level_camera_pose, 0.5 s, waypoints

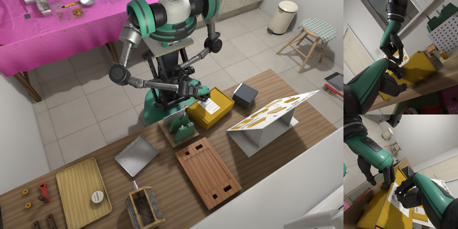R 212 984 734, 34 93 -11, 72 -18 67, 0, tips 15 44 121, 25 50 125, 5 50 125, -10 41 60, -22 40 55. L 188 1037 788, 48 70 -53, -47 71 52, 18, tips 15 -30 124, 23 -63 125, 6 -63 125, -10 -40 66, -22 -39 59. Base. Camera 1883, 2 84 54, 100 -3 0
R553746433534593489572482567000t500500500i500500500m500500500r500500500l500500500 L547759447548570447453571552018t500500500i500500500m500500500r500500500l500500500 B500500500

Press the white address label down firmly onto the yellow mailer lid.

R554747436534594489572482568000t500499500i499499500l501501500 Lm500500499r500500499l501500499
